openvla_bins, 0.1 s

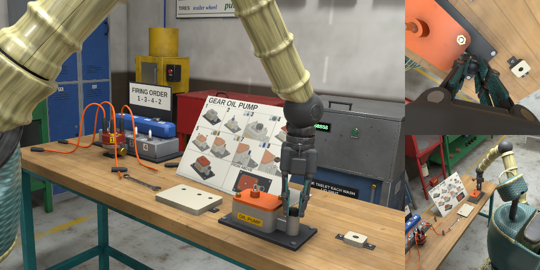R 217 166 918, -3 97 24, 97 8 -22, 22. Camera 447, 3 -97 -23

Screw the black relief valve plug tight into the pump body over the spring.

128 128 128 128 155 134 28
